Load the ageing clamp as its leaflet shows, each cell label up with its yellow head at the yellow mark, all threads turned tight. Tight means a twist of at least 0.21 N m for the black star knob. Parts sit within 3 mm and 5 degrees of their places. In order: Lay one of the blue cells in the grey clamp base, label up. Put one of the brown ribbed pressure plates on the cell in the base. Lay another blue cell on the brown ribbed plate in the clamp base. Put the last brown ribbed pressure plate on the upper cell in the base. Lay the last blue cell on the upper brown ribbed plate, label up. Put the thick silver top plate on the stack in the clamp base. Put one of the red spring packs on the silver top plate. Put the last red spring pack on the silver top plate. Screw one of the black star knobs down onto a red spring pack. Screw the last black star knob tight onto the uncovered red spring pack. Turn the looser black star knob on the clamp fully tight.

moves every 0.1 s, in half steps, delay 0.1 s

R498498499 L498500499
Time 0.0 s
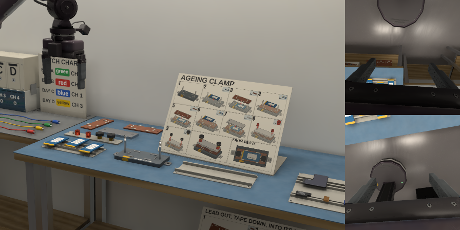C516 R427569555500600500589500454110e442483483 L352565564500600500411500546110e278468572

B502500497
B508500489
R497500500 L497498500 B516500479
B525500469
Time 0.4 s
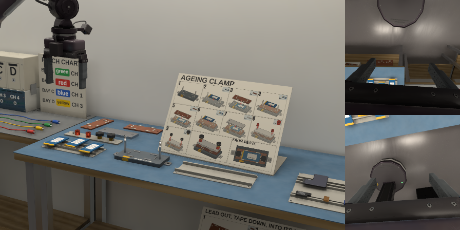C516 R429569555500600500588500452110e443483483 L354565564500600500412500548110e280468574

B532500460
B538499451
B543498444
B547498439
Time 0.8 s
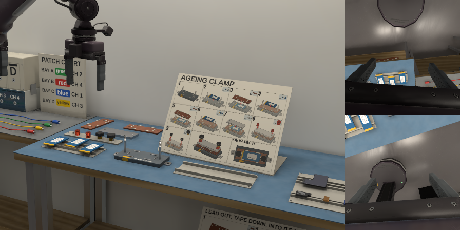C516 R444569555500600500581500441110e447483481 L371565574500600500419500559110e297468590

B549498436
R498498496 B551498434
B551498434
B550498435
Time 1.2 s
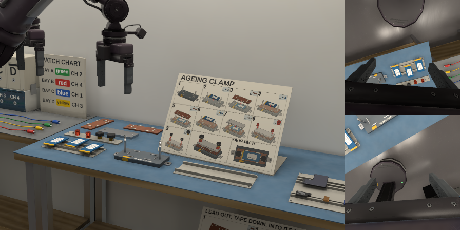C516 R466569548500600500567500426110e454483476 L398565582500600500433500574110e328468612

B547498438
B544499443
B539499450
B533499458
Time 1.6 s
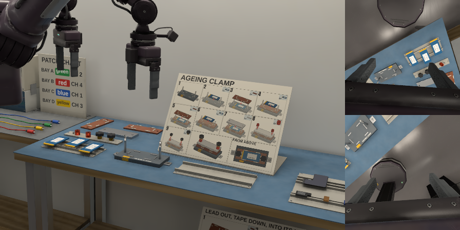C516 R485569539500600500553500415110e460483469 L425565585499600500447500585110e362468628

B526500466
B518500475
B510500486
hold
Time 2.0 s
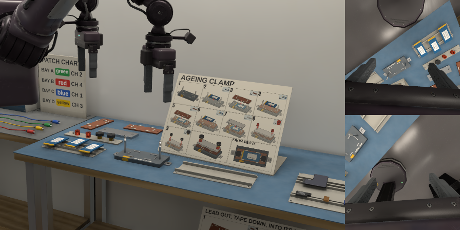C516 R494569533500600500544500410110e463483465 L438565584499600500456500590110e382468634

hold
hold
hold
hold
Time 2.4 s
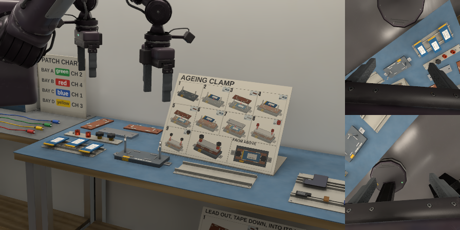C516 R493569533500600500544500410110e463483465 L438565584500600500456500590110e383468634

hold
hold
hold
L495508509500482500460
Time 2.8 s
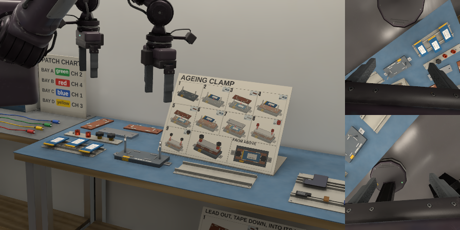C516 R494569533500600500544500410110e463483466 L439565584500600500456500590110e384468634

L498520519498460499460
L499532530498440499460
L498542537500424500460
L497548542500414500466e517524527
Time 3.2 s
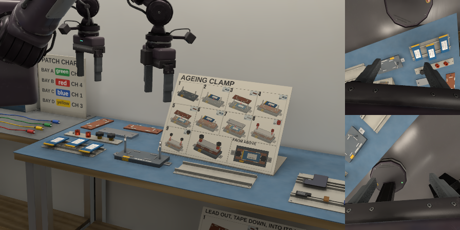C516 R494569533500600500544500410110e463483465 L439570589500600500427500569082e385471638

L497548542501408498500
L497548542501406498500
L496550543500406500500
L497550544500404500500e510536532
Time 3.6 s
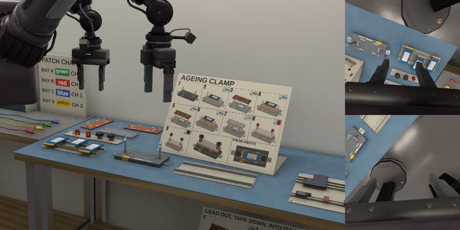C516 R494569533500600500544500410110e463483465 L438581598500600500400500506055e389477645

L497550544500404500500e507534529
L493548541501406498500e508548540
L488548537501408498500e508560548
L482550534500406500500e501566550
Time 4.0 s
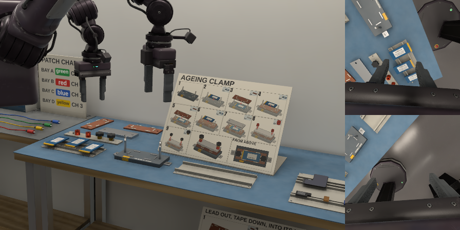C516 R494569533500600500544500410110e463483465 L438593607500600500422500438055e391486653

L476550535500404500500e493566546
L471550533501406498500
L469548529501408498500e480564538
L467548527500406500500
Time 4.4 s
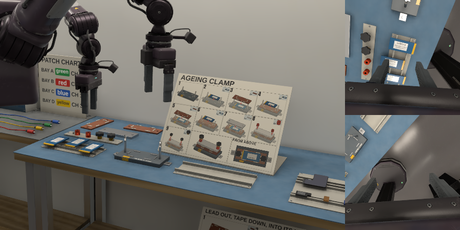C516 R494569533500600500544500410110e463483465 L433604615500600500483500402055e389500663

L466550529500406500500
L466550529500406500500e468562526
L467548527500406500500
L470546527500412500500
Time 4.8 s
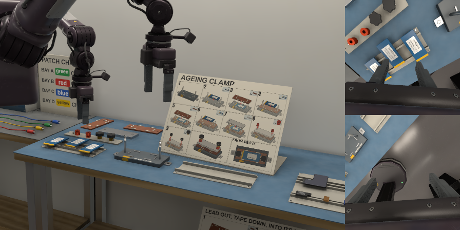C516 R494569533500600500544500410110e463483465 L427614620500600500544500410055e382514670

L473542524500422500500
L478532518500440500500e470540509
L486520511501458498500
L492508506501478498500
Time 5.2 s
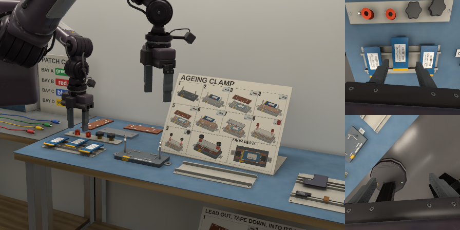C516 R493569533500600500544500410110e463483465 L421624626500600499588500453055e374523673

hold
hold
hold
L498500499
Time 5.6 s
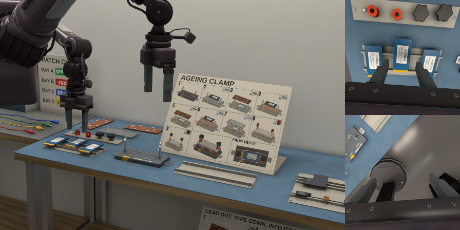C516 R493569533500600500544500410110e463483465 L420624627501600500591499459055e372525673

L498502499
L497518497
L495534496
L496542499500498500500e516526500
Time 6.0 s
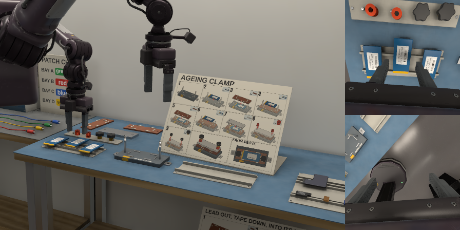C516 R493569533500600500544500410110e463483465 L420627626500600500591500459055e373525673

L497542500e509532502
L498534499500500500500e507528501
L498522499e508512499
L498510499e506504499
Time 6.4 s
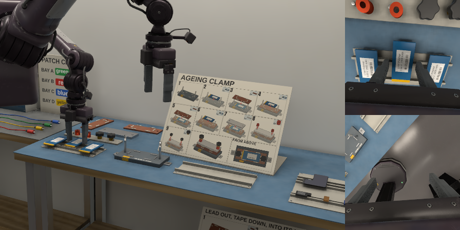C516 R493569533500600500544500410110e463483465 L420636626500600500591500459055e375531673

hold
L498500499
L498500499500500500483
hold
hold
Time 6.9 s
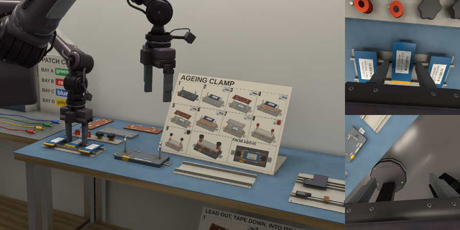C516 R493569533500600500544500410110e463484465 L420637626500600500591500459055e375532673

hold
hold
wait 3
L503480497500502500500
L509458495500508500500
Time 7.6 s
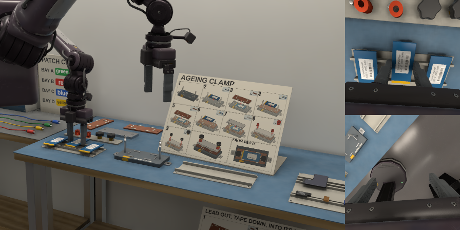C516 R493569533500600500544500410110e463484465 L420637626500600500591500459043e375532673

L534450484500526500500
L557452472500544500500
L580452462500558500500
L594452458500568500500
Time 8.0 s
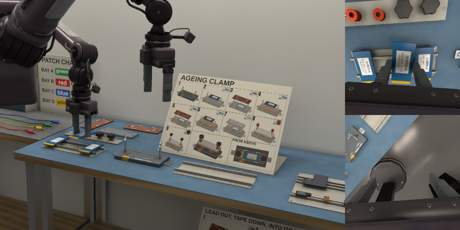C516 R493569533500600500544500410110e463483465 L427627623500600500582500443043e382527672

L596456455500572500500e597464458
L598462453500574500500e592462451
L600472453500576497500e589470441
L603482453500576497500e586482436
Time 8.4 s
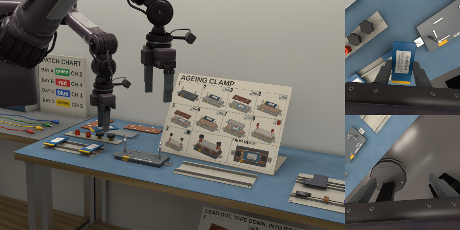C516 R494569533500600500544500410110e463484465 L448618614499600500540500408043e403520663

L603490453498576499500e581490432
L599496455500574500500e576490423
L584504463500564497500
L565512471500550497500
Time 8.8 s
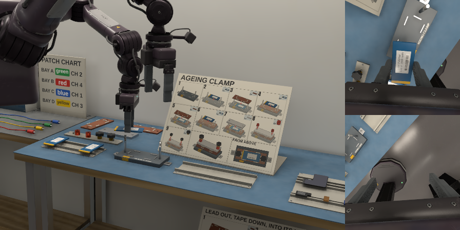C516 R494569533500600500544500410110e463483465 L471616603499600500484500401043e421516647

L535528485500530497500
L511544496
L499552502500502500500
L496552502
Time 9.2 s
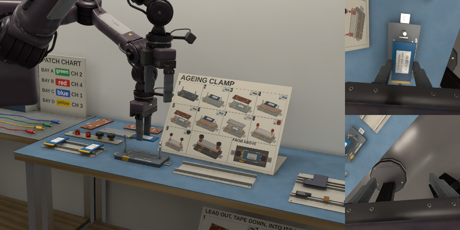C516 R494569533500600500544500410110e463484465 L481622599500600500460500408043e428519639

L497548500
L497540500
L497520500
hold
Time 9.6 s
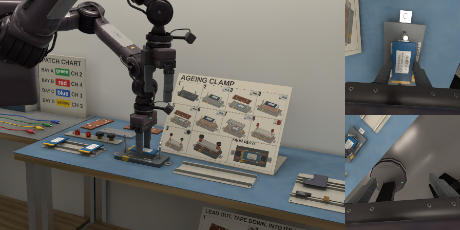C516 R494569533500600500544500410110e463484465 L481633599499600500460500409043e430525637

hold
L496498502
hold
hold
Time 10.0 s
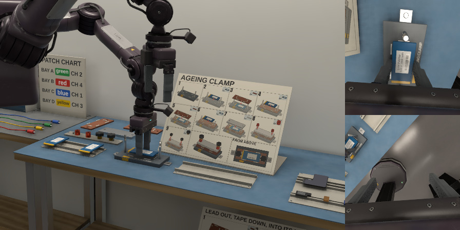C516 R494569533500600500544500410110e463484465 L481633599500600500460500408043e430526637

L496498502
hold
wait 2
L495504503
L492510504
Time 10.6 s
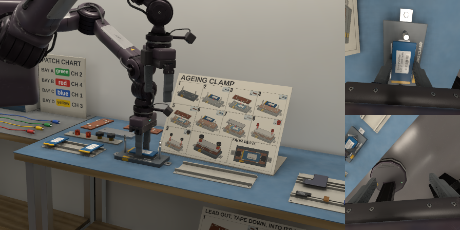C516 R494569533500600500544500410110e463484465 L481633599500600500460500408043e430526638

L492512504
L496512502
hold
hold
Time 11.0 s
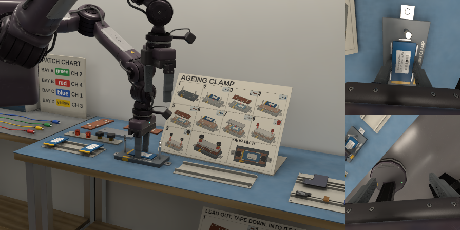C516 R494569533500600500544500410110e463484465 L480636600499600500460500408043e430527638

L497502500
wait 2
L497496500
L497490500
L497490500
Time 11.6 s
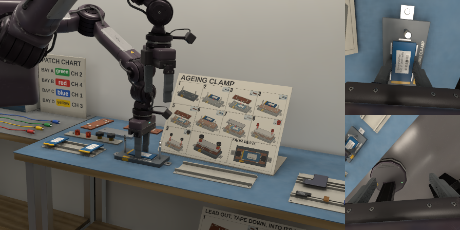C516 R494569533500600500544500410110e463484465 L480636600500600500460500408043e430527638

hold
hold
hold
L500504500
L500510500
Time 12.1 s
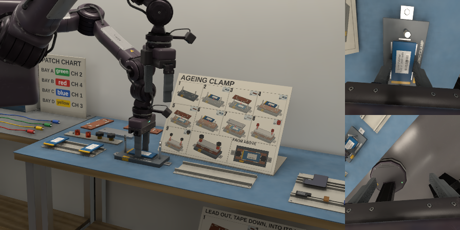C516 R494569533500600500544500410110e463484465 L480635599500600500460500408043e429527638

L498508499
hold
hold
L497500500500500500511
hold
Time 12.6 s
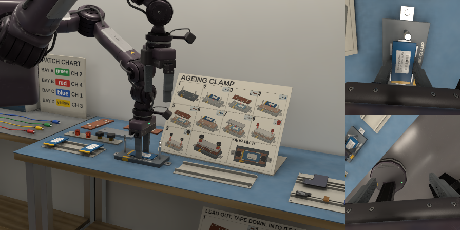C516 R494569533500600500544500410110e463484465 L480636599500600500460500408043e430528638

hold
hold
hold
hold
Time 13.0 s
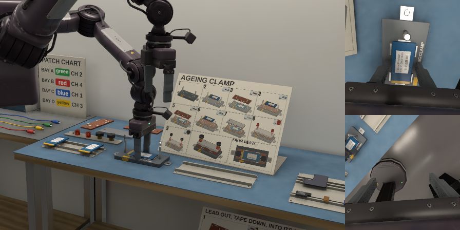C516 R494569533500600500544500410110e463484465 L480636599500600500460500408054e430528638

L497476500
L497448500
L497428500
L493422505500500500516
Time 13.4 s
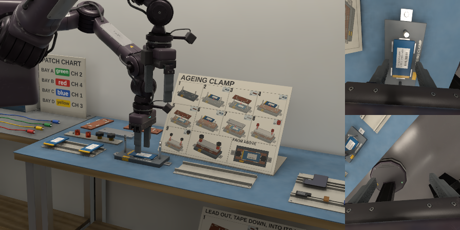C516 R494569533500600500544500410110e463484465 L480629599500600500460500408054e429525639

L484430526
L471448551
L458472582e447474555
L448492602e437482562
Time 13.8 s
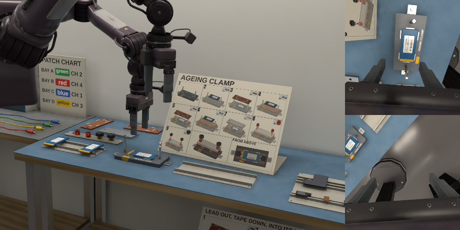C516 R494569533500600500544500410110e463484465 L476616607500600500460500408070e423516645

L444502609
L445504608
L456506611
L473506615
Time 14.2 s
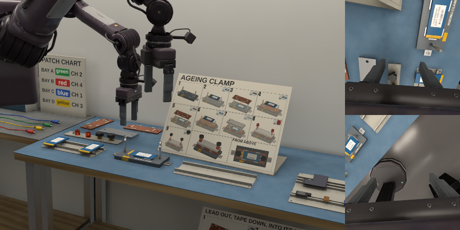C516 R493569533500600500544500410110e463483465 L465616631500600500460500408070e407513659

L502506615e474520520
L527506612
L542508609
L549506607e538528485
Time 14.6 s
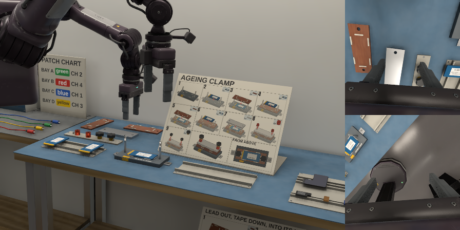C516 R493569533500600500544500410110e463483465 L467618656500600499460499408070e399516664

L545506599e545534480
L540504590
L532502568
L522500546
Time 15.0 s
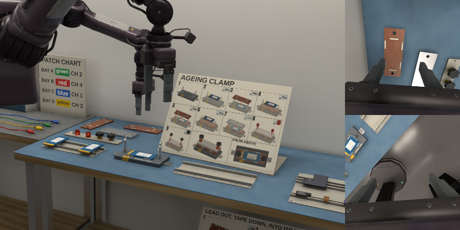C516 R494569533500600500544500410110e463483465 L477619678499600499460499408070e408522660

L509500520
L502500504501498498500
L498498499
hold
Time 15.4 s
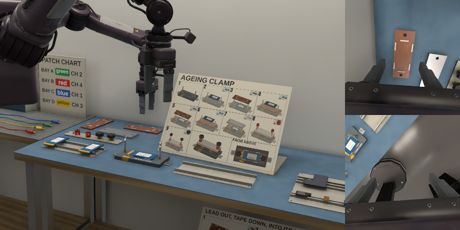C516 R494569533500600500544500410110e463483465 L480620682500600500461500408070e413524657

hold
hold
L498498496
L497498495
hold
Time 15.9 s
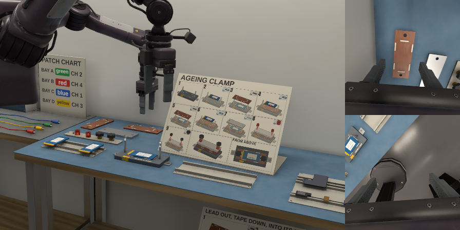C516 R494569533500600500544500410110e463483465 L480620682500600500461500408070e413524657

hold
hold
L490520500
L483544502e500536503
L481556505e502542504
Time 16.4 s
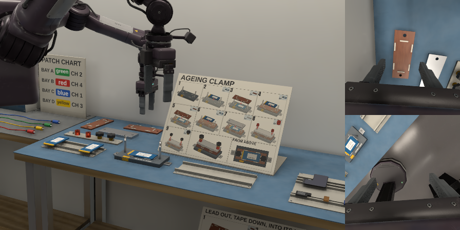C516 R494569533500600500544500410110e463483465 L479621682500600500461500408070e412525657

L482558506500502500500e505538497
L489554501e509540492
L494544498e514534489
L497532497
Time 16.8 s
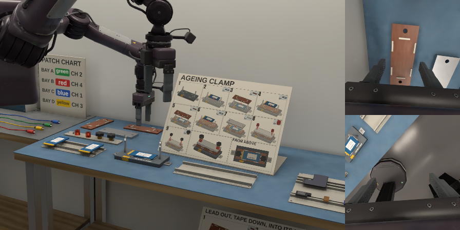C516 R493569533500600500544500410110e463483465 L476634683500600500460500408070e412533658

L497520497
L496510499
hold
hold
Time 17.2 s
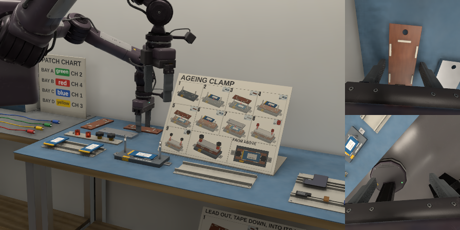C516 R494569533500600500544500410110e463483465 L476640683500600500460500408070e413536657

L497498497500500500478
hold
hold
hold
hold
